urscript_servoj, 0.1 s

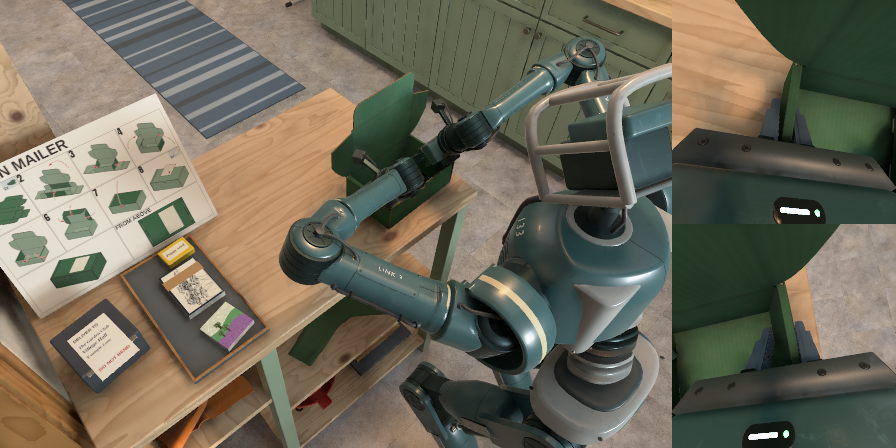R joints 111 35 -106 122 -116 77 -88, 478 -101 885, 61 0 -79, 1 -100 1, 31. L joints 113 34 -110 121 -115 73 -87, 481 99 875, 60 -1 -80, -1 -100 0, 13. Torso joints 244. Base. Camera -90 662 1761, 48 -41 -77, -67 -75 -2
servoj([1.9290, 0.6122, -1.8484, 2.1373, -2.0329, 1.3402, -1.5422]) # right
rq_move(183) # right
servoj([1.9659, 0.5912, -1.9166, 2.1142, -2.0071, 1.2751, -1.5241]) # left
rq_move(225) # left
set_torso([0.244])
set_base([0.000, 0.000, 0.0000])

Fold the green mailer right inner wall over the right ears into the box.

servoj([1.9208, 0.6194, -1.8546, 2.1344, -2.0319, 1.3326, -1.5508]) # right
rq_move(206) # right
servoj([1.9543, 0.5805, -1.9305, 2.1163, -2.0408, 1.2772, -1.4989]) # left
set_base([0.000, 0.000, -0.0002])
